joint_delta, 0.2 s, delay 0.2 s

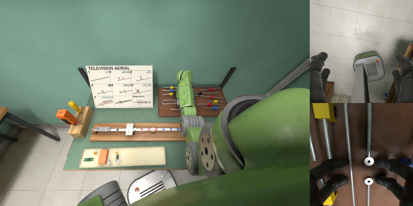R joints 27 6 41 50 138 121 -47, 503 -416 5, 0 0 -100, -93 37 0, 50, tips 19 -33 133, 18 33 133, -18 33 133, -18 -33 133. L joints 100 -37 90 61 62 -150 125, 20 540 135, 0 0 -100, 96 -28 0, 126, tips 18 74 147, 18 -74 147, -18 -74 147, -18 74 147. Torso joints 778. Base. Head -25 55. Camera 97 -30 753, 52 -24 -82, -42 -91 0

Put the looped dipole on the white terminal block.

R500499500501500499501474t500511496i500487495m500487495r500513495 B500500500
